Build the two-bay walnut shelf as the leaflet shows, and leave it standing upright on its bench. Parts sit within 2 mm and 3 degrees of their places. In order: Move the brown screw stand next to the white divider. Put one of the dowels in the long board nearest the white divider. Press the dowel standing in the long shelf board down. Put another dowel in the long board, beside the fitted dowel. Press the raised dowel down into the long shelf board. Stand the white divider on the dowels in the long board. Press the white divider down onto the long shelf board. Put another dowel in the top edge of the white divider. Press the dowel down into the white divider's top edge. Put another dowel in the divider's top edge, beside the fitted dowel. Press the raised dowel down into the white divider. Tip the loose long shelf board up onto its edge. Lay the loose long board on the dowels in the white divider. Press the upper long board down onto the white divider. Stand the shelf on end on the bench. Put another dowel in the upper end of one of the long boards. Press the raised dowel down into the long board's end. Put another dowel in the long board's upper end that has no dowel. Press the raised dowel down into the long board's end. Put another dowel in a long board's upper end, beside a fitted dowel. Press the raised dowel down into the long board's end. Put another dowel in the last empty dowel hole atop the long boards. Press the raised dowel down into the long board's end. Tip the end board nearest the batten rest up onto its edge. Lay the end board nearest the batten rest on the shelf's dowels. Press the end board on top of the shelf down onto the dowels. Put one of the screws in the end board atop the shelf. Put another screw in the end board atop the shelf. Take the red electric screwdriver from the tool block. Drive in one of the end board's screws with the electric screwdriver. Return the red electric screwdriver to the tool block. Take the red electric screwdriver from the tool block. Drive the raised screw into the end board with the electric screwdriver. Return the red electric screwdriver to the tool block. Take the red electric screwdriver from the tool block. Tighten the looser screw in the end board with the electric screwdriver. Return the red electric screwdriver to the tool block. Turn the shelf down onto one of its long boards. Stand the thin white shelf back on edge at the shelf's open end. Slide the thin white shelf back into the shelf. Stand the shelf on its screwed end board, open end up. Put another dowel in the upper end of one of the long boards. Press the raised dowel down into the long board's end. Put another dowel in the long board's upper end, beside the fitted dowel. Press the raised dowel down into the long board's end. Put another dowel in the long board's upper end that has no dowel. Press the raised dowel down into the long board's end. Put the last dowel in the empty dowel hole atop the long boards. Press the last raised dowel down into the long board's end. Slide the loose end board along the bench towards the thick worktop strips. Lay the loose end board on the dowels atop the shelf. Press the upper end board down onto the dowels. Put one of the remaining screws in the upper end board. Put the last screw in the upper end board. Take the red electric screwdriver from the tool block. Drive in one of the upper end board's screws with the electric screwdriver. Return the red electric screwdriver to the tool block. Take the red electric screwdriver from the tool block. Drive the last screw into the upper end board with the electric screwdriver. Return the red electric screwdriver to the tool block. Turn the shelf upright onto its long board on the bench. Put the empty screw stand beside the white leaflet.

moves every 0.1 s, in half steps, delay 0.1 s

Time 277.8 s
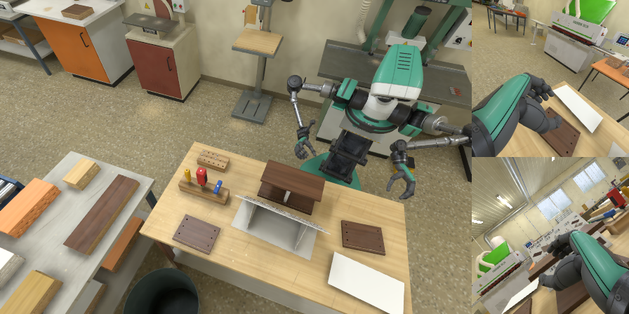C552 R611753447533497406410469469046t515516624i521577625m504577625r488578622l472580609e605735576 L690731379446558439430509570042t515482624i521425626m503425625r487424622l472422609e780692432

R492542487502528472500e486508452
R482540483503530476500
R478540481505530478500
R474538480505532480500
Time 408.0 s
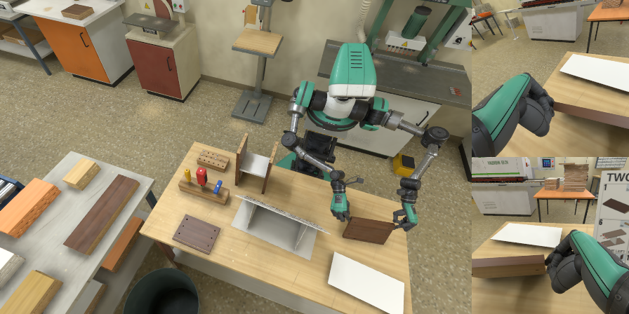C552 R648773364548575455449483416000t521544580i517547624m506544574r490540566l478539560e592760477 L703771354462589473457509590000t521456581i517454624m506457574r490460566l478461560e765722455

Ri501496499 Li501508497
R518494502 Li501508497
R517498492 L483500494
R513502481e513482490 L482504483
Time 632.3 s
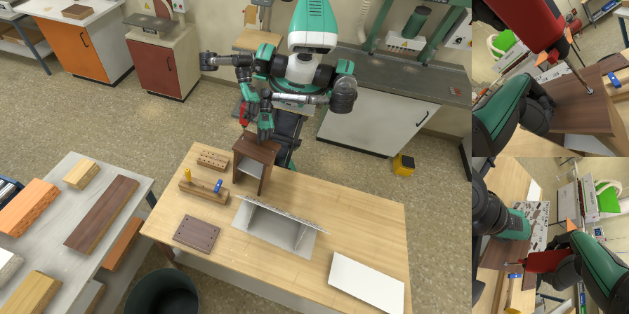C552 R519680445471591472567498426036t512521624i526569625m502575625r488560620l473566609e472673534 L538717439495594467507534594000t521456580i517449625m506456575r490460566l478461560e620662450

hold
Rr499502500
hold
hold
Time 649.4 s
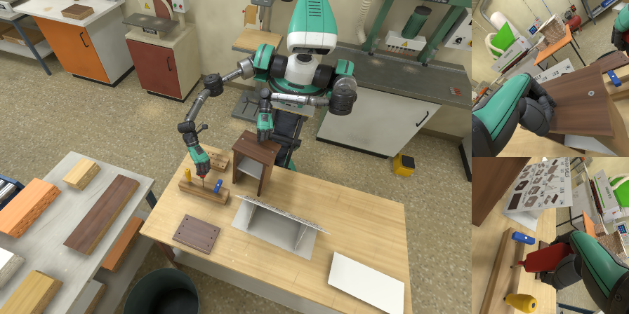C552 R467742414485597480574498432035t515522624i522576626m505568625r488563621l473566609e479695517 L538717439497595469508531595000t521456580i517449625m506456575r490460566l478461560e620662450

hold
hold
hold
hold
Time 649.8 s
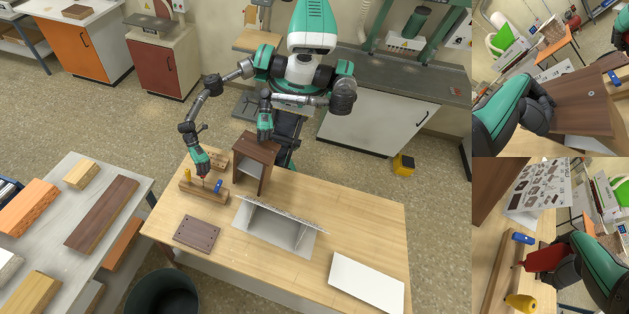C552 R468742414485597480574498432035t515522624i522576626m505568625r488563621l473566609e479695517 L538717439497595469508531595000t521456580i517449625m506456575r490460566l478461560e620662450

R502496502
R503494504
R503494508
R503494508
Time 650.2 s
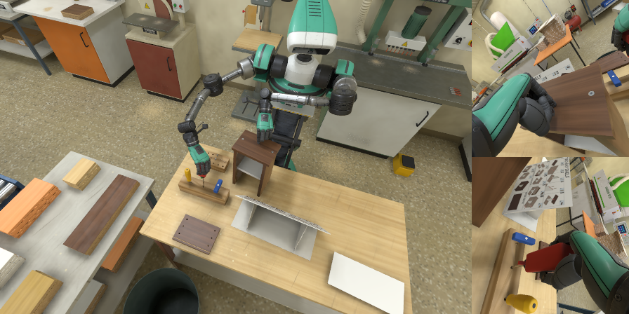C552 R468741415485597480574498432035t515522624i522576626m505568625r488563621l473566609e479695518 L538717439497595469508531595000t521456580i517450625m506456575r490460566l478461560e620662450

hold
hold
R501502494
R499506490
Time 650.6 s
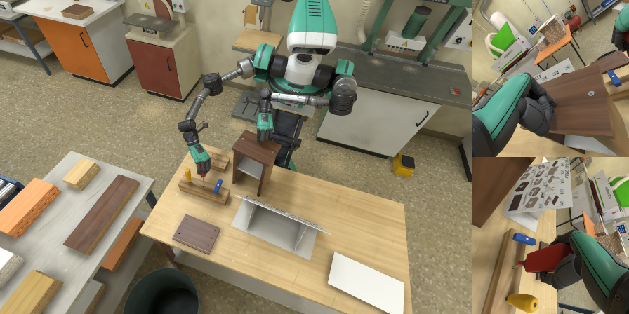C552 R468741415485597480574497432035t515522624i522576626m505568625r488563621l473566609e479695518 L538717439497595469508531595000t521456580i517450625m506456575r490460566l478461560e620662450

R499504492
hold
hold
hold
R498504502
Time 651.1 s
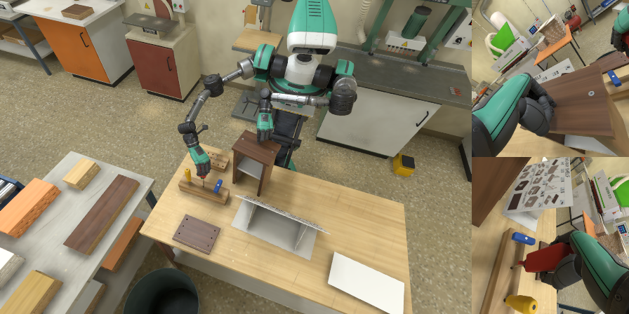C552 R468742414485597480574497432035t515522624i522576626m505568625r488563621l473566609e479696517 L538717439497595469507531595000t521456580i517450625m506456575r490460566l478461560e620662450

R498514500t502513497i499485496 Li499498500
R498520500
R500522500
R500524500
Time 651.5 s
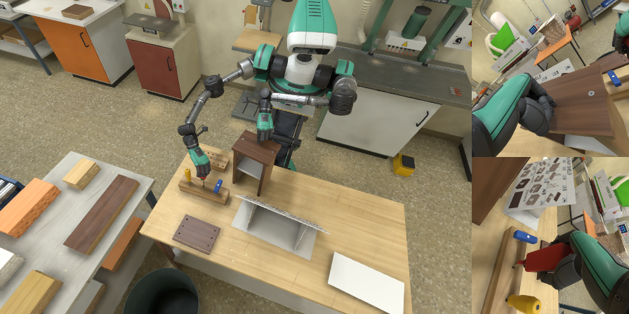C552 R467747414485597480574497432035t516522624i522576626m505568625r488563621l473566609e480697516 L538717439497595469508531595000t521456580i517450625m506456575r490460566l478461560e620662450

R502528500
R502532502
R502534500
R500548502e506512497
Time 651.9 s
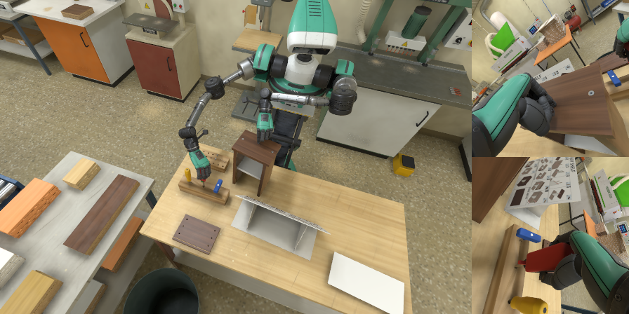C552 R468751413485597479574496432035t514522624i522576625m505569626r488563621l473566609e481699516 L538717439497595469508531595000t521456580i517450625m506456575r490460566l478461560e620662450

R497558504e507514495
R493550505t503513498i499487499m499496499
hold
hold
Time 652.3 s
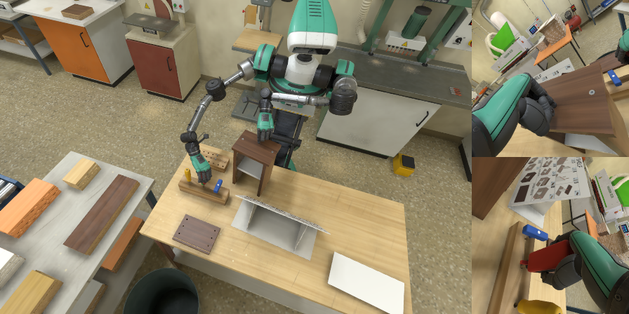C552 R468759413485597479574497433035t514523624i521576626m503570626r488563621l473566609e482701515 L538717439497595469508531595000t521456580i517452624m506456575r490460566l478461560e620662450

Li499495501
R499500504t501509498i500489498m501497498 Li499495501
Rt500503500i500496500m500499500 Li499495501
Rt500499500i500501500m500501500l500501500
Rt500499500i500501500m500501500r500502500l500502500 Li499495501
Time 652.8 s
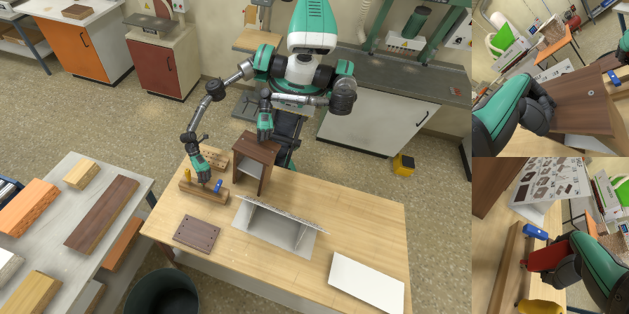C552 R468759414485597479574497433036t514522624i521577626m503570626r488563621l473566609e482702515 L538717439497595469508531595000t521456580i517451625m506456575r490460566l478461560e620662450

Rt500498500i500501500m500502500r500503500l500503500
Rt500497500i500501500m500502500r500504500l500503500 Li499495501
Rt501494500i500504500m500507500r500508500l500507500 Li499495501
Rt501488500i500510499m501514499r500515501l500517500
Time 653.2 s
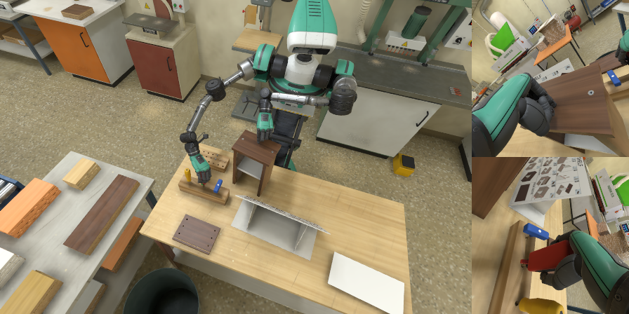C552 R467759414485597480574497432042t514519624i521579626m503573626r488566621l472570609e482701515 L538717439497595469508531595000t521456580i517450625m506456575r490460566l478461560e620662450

Rt501484500i500514499m501518498r500517501l500518500 Li499494501
Rt500489500i500508499m501511499r500517500l501513499
Ri500501500
Rt500499500l500502499
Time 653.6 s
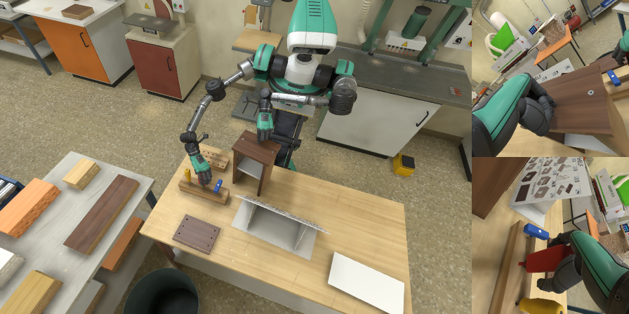C552 R467759414485597480574498432071t515505624i521592625m504590625r488587622l473589609e482701515 L538717439497595469508531595000t521456580i517450625m506456575r490460566l478461560e620662450

Rm500499500l499504499
hold
hold
hold
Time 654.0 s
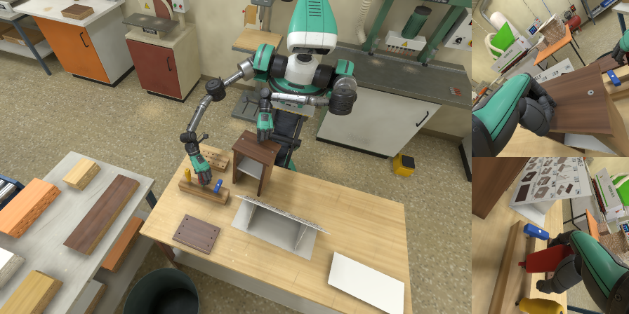C552 R467759414485597480574498432070t515504624i521590626m504589625r488590621l473591609e482701515 L538717439497595469508531595000t521456580i517450625m506456575r490460566l478461560e620662450

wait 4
R500498500
R503482504
R505464509500498500500
R506458513496490503500
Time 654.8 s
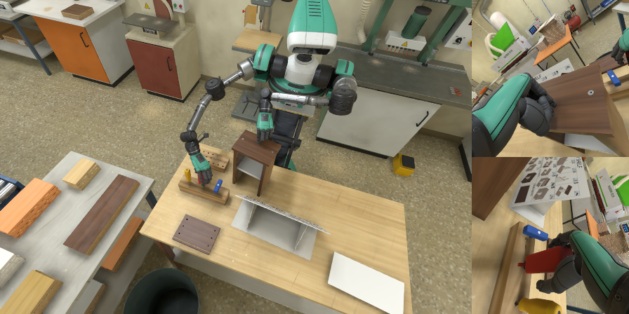C552 R468755415485597480574497433070t515504624i521590626m504589625r488590621l472591608e480700517 L538717439497595469508531595000t521456580i517450625m506456575r490460566l478461560e620662450

R506462515493480505500t500503500i500498500m500497500r500497500l500497501
R506468519491474507500t500504500i500496500m500496500r500496500
R506468519489470509500
R507470523489468511500t500504500i500499500m500499500l500499500
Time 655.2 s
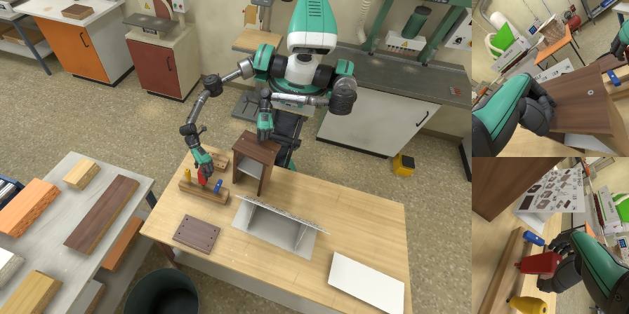C552 R469747418484594470585498447064t515507624i521586626m504586625r488586621l472589609e477699522 L538717439497595469508531595000t521456580i517450625m506456575r490460566l478461560e620662450

R505472523491468509500t500501500i500499500
R506478519493474507500
R504484515493480505500
R501492508
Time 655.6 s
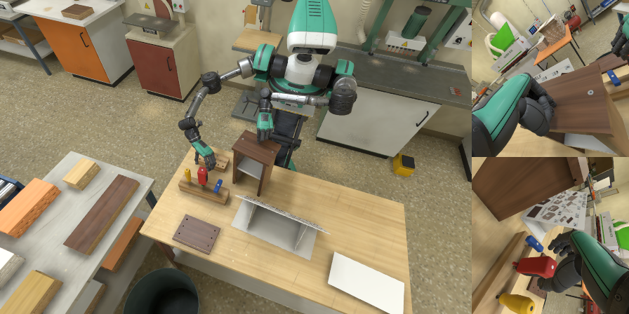C552 R471742422485591461594501465062t515509624i521585626m504586625r488586621l472588609e476698526 L538717439497595469508531595000t521456580i517450625m506456575r490460566l478461560e620662450

R500498502
hold
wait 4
R498502498
hold
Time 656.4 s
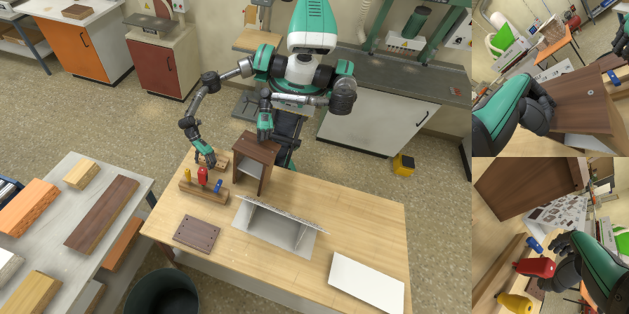C552 R471742423485591461594500466062t515509624i521585626m504586625r488586621l472588609e476698526 L538717439497595469508531595000t521456580i517450625m506456575r490460566l478461560e620662450

hold
R500500498
hold
R501508496500496502500
R499520494497490504500
R498534488496486503500
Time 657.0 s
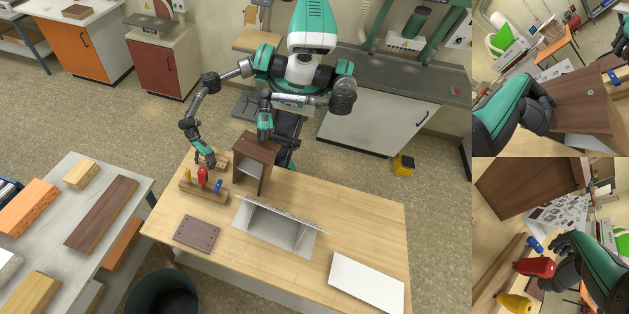C552 R470744422485590460595501469062t515509624i521585626m504586625r488586621l472588609e476698525 L538717439497595469508531595000t521456580i517450625m506456575r490460566l478461560e620662450

R496542483496486501500e516512474
R495546479496490501500e516510468
R493548477
R493544477
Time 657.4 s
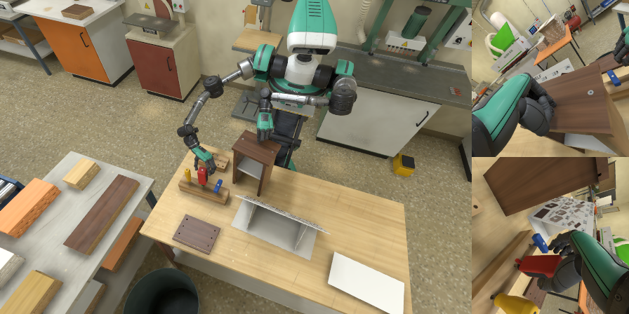C552 R470753418488589456597501476062t515509624i521585626m504586625r488586621l472588609e480701518 L538717439497595469508531595000t521456580i517450625m506456575r490460566l478461560e620663450

R495540479
R496528485
hold
R498502498
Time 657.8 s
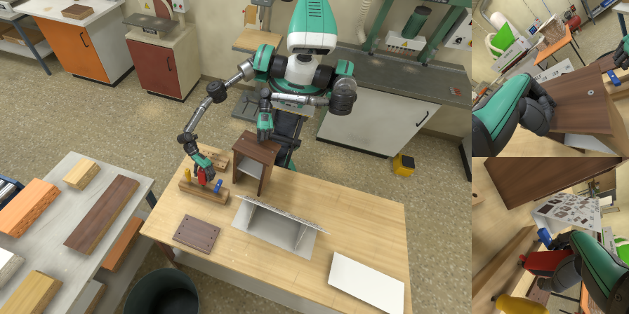C552 R469759415488589456597502476062t515509624i521585626m504586625r488586621l472588609e484703513 L538717439497595469508531595000t521456580i517450625m506456575r490460566l478461560e620663450

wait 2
Rt500505500i500496500m500495500r500495500l500495500
hold
Ri500496500m500495500r500495500l500496500
Rt500504500i500495500m500495500r500495500l500496500
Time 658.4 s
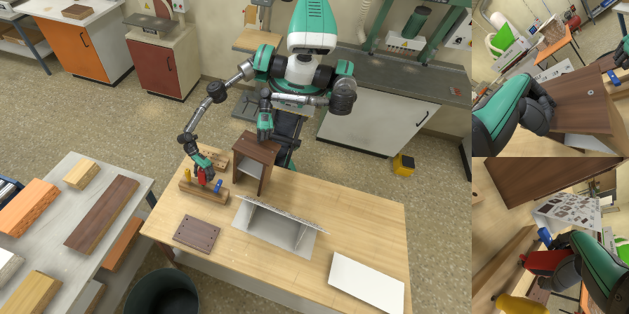C552 R469759415487589456597502476054t515513624i521582626m504582625r488581621l472583609e484703513 L538717439497595469508531595000t521456580i517450625m506456575r490460566l478461560e620663450

Rt500504500i500495500m500495500r500495500l500496500
Rt500504500i500495500m500495500r500495500l500496500
Rt500504500i500494500m500495500r500495500l500496500
Rt500504500i500494500m500495500r500496500l500496500
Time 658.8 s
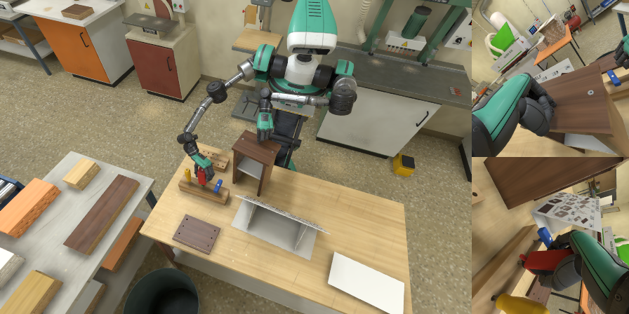C552 R469759415487589456597502476044t515517624i521576626m504576625r488576621l472579609e484703513 L538717439497595469508531595000t521456580i517450625m506456575r490460566l478461560e620663450

Rt500504500i500494500m500495500r500496500l500496500
Rt500499500i500499500m500495500r500496500l500496500
Rt500504499i500497499m500500499r500495500l500494500
Rt501510498i500495498m500500499
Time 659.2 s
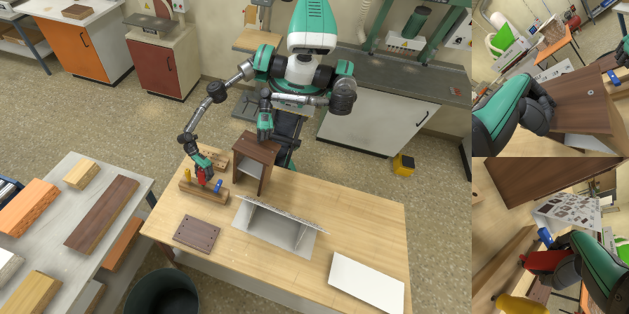C552 R469759415487589456597502476040t515517625i521572626m504571626r488570621l472573609e484703513 L538717439497595469508531595000t521456580i517450625m506456575r490460566l478461560e620663450

Rt501516497i500494498m500499499
Rt501514498i500494499
Ri500493499m500497500l500499500
hold
Ri500492499m500496499
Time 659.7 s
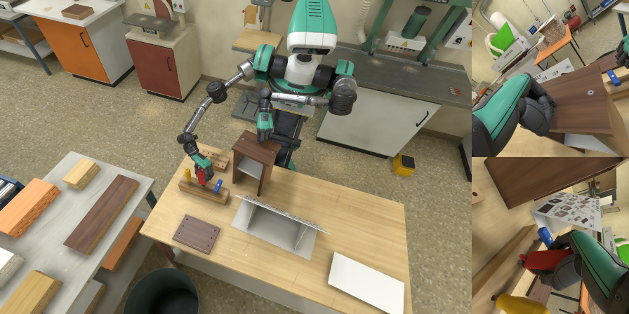C552 R469759415487589456597502476038t515520624i521572625m504572625r488569621l472569609e484703513 L538717439497595469508531595000t521456580i517450625m506456575r490460566l478461560e620663450

Rr500498499
hold
R500488500
R500464500
R502438500500500500500
R504426503 Li499494501
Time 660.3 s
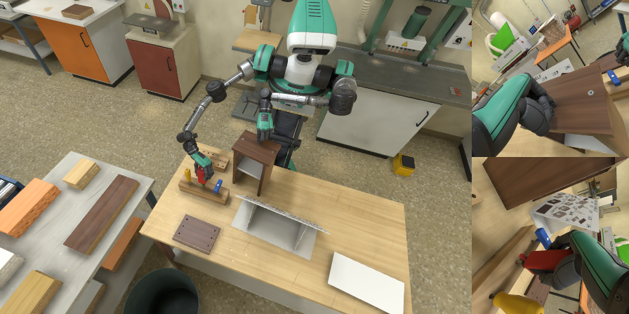C552 R469753415487589456597502476038t516519624i521572626m504572625r488568621l472569609e482701514 L538717439497595469508531595000t521456580i517450625m506456575r490460566l478461560e620663450

R502420502 Li499494501
R500416498
R500408498500502500500e490462503
R506398499500504500500t499512497e488456502
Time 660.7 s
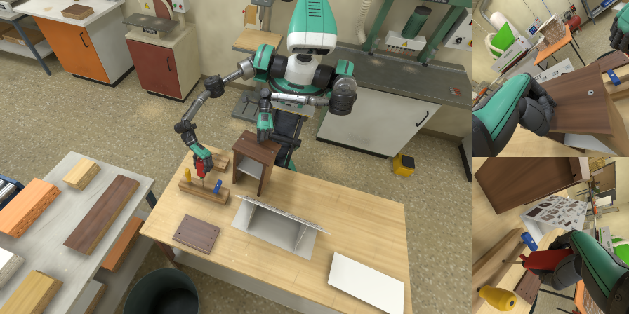C552 R469736415487589456597502475038t516520624i521572626m504572625r488568621l472569609e480695516 L538717439497595469508531595000t521456580i517450625m506456575r490460566l478461560e620663450

R510388499500506500500e490454503
R512386500500506500500e494456499
R512386500500508498500e499456496
R514386502500508498500
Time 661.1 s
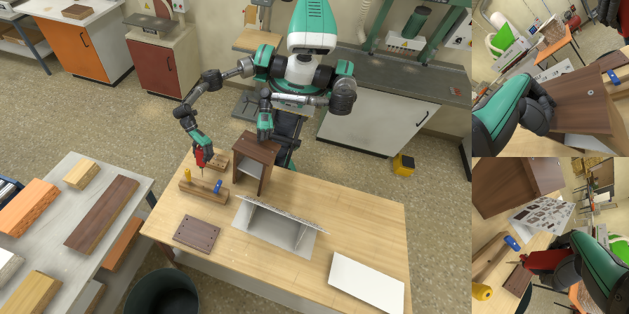C552 R471712415485589457595502470038t516519624i521572626m504572625r488568621l472569609e478685516 L538717439497595469508531595000t521456580i517450625m506456575r490460566l478461560e620663450

R516384500500508500500
R516388500502508500500
R520388501502508500500
R526388503500510500500
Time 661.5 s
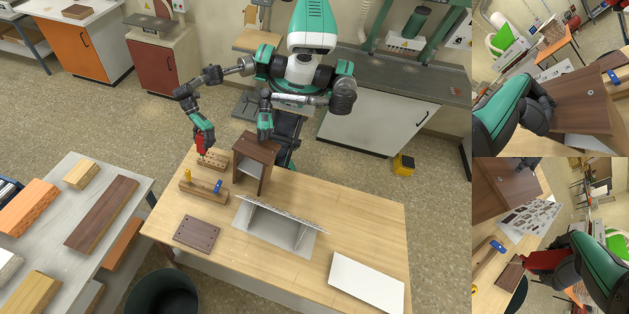C552 R474688416483589459594502465038t516519624i521572626m504572625r488568621l472569609e480676513 L538717439497595469508531595000t521456580i517450625m506456575r490460566l478461560e620662450

R542396506500512500500e508452497 Le500502500
R562410506500514500500e505462505
R582430509500516500500e501478508
R599454511500516498500e494486513
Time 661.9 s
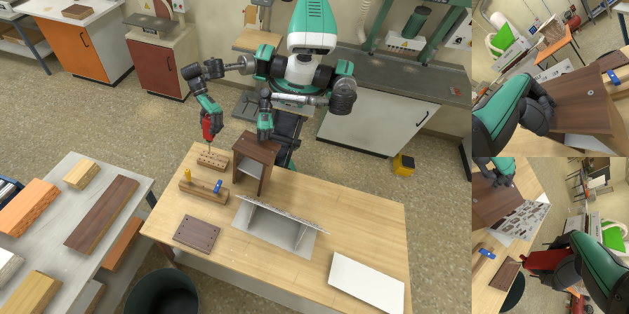C552 R487669417479589461590502455038t515519624i521572626m504572625r488568621l472569609e481668514 L538717439497595469508531595000t521456580i517450625m506456575r490460566l478461560e620663450

R607476512500518498500t498512498r500499500
R611486513500518498500
R611502515502520498500
R613498513500520498500
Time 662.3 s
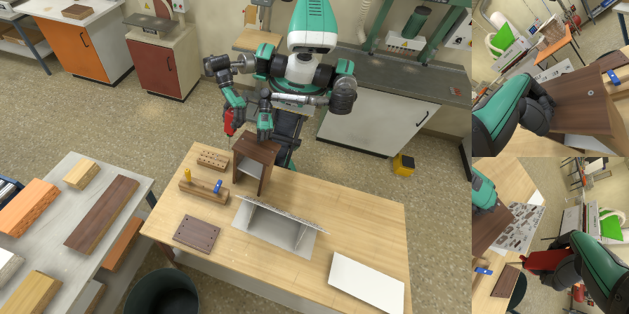C552 R510666420474590464583502444038t514519624i521572626m504572625r488568621l472569609e481667515 L538717439497595469508531595000t521456580i517448626m506456575r490460566l478461560e620662450

R613496513500518498500e514482488
R613498513501518496500e518476484
R613498513501518496500 Li499496500
R613496513500518498500
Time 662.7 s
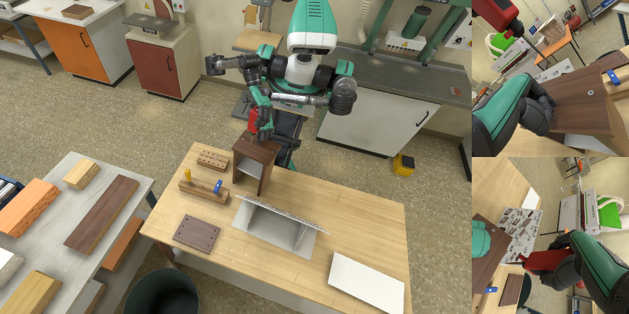C552 R534666423471590468574500433038t514519624i521572626m504572625r488568621l472569609e485662511 L538717439497595469508531595000t521456580i517449625m506456575r490460566l478461560e620662450

R605502514500518498500t501513498
R591508512500516498500
R563520508500512498500
R532534504 Li499497500
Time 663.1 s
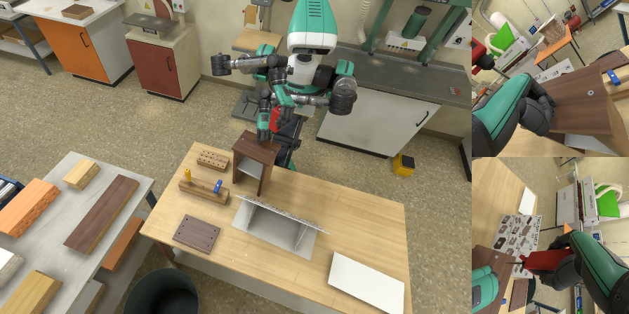C552 R553668425468591472566500425038t515519624i521572626m504572625r488568621l472569609e492658504 L538717439497595469508531595000t521456580i517449625m506456575r490460566l478461560e620662450

R508534501
R500518500
hold
hold
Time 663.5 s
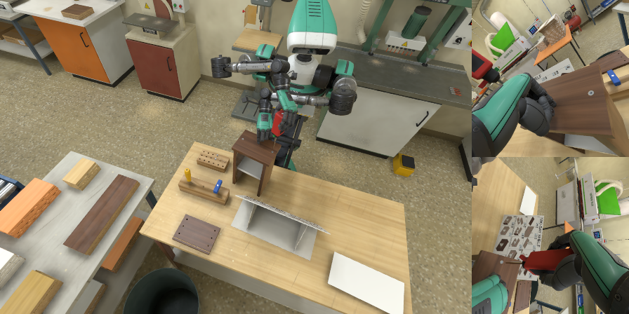C552 R554673425468591472565500424038t515519624i521572626m504572625r488568621l472569609e491660504 L538717439497595469508531595000t521456580i517449625m506456575r490460566l478461560e620662450

hold
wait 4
L500514500
L500524500
L502532502
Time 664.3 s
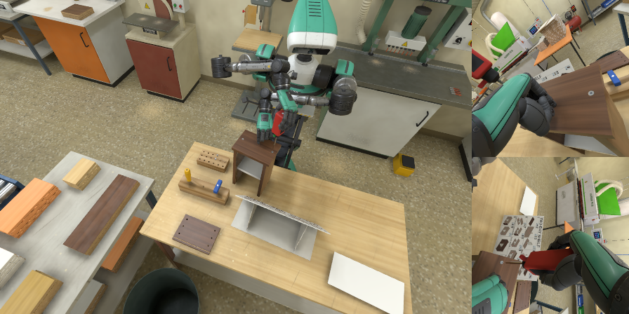C552 R554673426468591472565500424038t515519624i521572626m504572625r488568621l472569609e491660504 L538717439497595468507532594000t521456580i517449625m506456575r490460566l478461560e620663450

L500540500
L500540498i500498500
R495500493502500500500 L501540496i500499500
Li500500499
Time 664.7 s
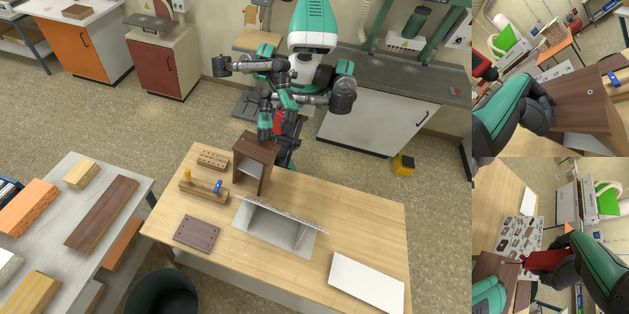C552 R554673427468591472565500424038t515519624i521572626m504572625r488568621l472569609e491660504 L538717440496594466507534594000t521456580i516447626m506456575r490460566l478461560e619663450

L501540494507500495500i500501499
Li500501499
R495510491e497498504
R496520487500500498500e498502502 Li500502499
R494522487
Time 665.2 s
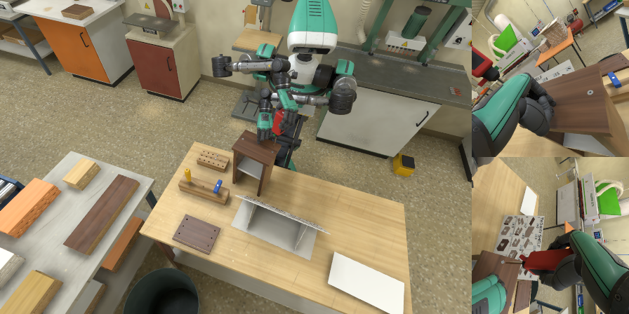C552 R554674426468591472565500424038t515519624i521572626m504572625r488568621l472569609e491660504 L538717440496594466506534594000t521456580i516447626m506456575r490460566l478461560e619663450

R494520487
R495516489
R495512493 Li500502499
hold
